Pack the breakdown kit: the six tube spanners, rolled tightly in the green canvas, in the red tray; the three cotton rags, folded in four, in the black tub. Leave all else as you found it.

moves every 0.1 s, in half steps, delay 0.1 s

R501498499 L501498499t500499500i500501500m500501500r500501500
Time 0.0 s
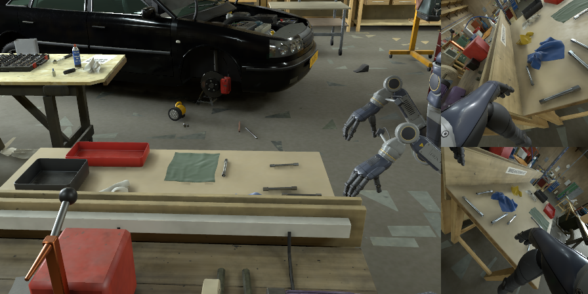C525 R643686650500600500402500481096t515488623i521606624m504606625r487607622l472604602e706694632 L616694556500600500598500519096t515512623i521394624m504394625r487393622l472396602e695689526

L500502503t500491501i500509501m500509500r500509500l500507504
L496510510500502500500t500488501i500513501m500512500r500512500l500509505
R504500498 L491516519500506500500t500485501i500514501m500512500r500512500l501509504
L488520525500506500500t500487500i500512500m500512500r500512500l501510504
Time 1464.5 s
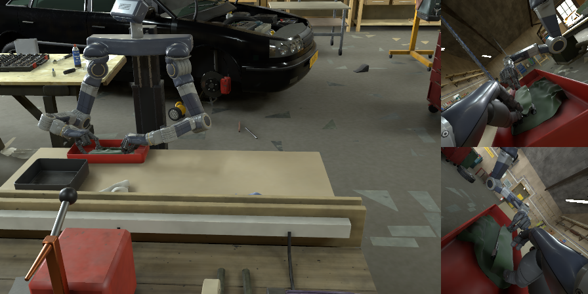C525 R347725709544587479589454499051t515514624i524580626m506580625r490540566l479539559e313717787 L387727707440580504580560495000t515463626i525454624m506456624r490459557l478459551e474716767

L500498503r500498499
hold
hold
hold
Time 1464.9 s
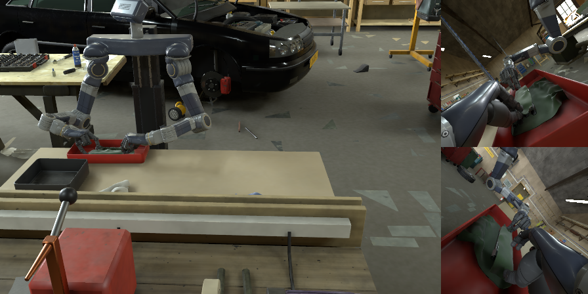C525 R347725709544587479589454499051t515514624i524580626m506580625r490540566l479539559e313717787 L387727707440580504580560495000t515463626i525454624m506456624r490457556l478458551e474716767

hold
hold
hold
hold
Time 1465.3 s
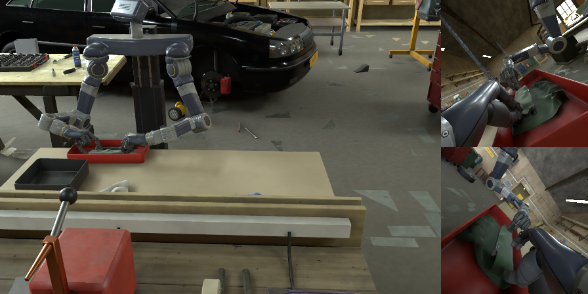C525 R347725709544587479589454499051t515514624i524580626m506580625r490540566l479539559e313717787 L387727707440580504580560495000t515463626i525454624m506456624r490457556l478458551e474716767

hold
hold
hold
hold
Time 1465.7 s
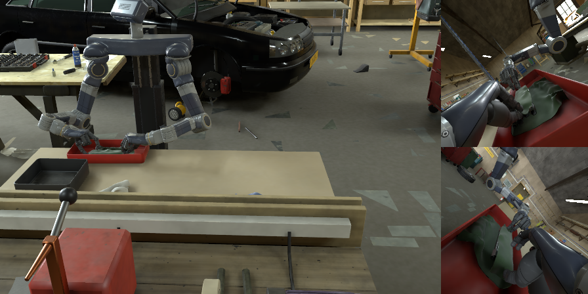C525 R347725709544587479589454499051t515514624i524580626m506580625r490540566l479539559e313717787 L387727707440580504580560495000t515463626i525454624m506456624r490457556l478458551e474716767

hold
hold
hold
hold
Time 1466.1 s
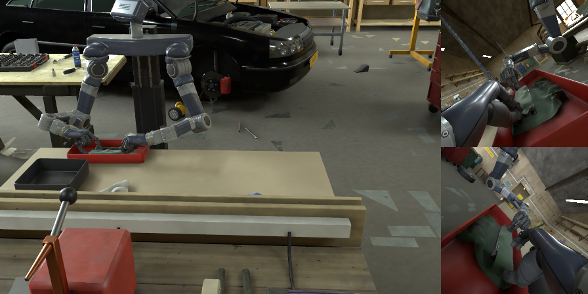C525 R347725709544587479589454499051t515514624i524580626m506580625r490540566l479539559e313717787 L387727707440580504580560495000t515463626i525454624m506456624r490457556l478458551e474716767

hold
hold
hold
hold
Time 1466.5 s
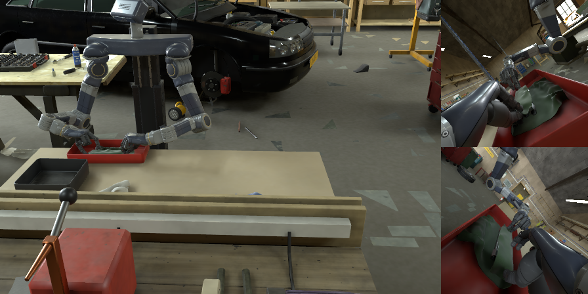C525 R347725709544587479589454499051t515514624i524580626m506580625r490540566l479539559e313717787 L387727707440580504580560495000t515463626i525454624m506456624r490457556l478458551e474716767

hold
hold
hold
hold
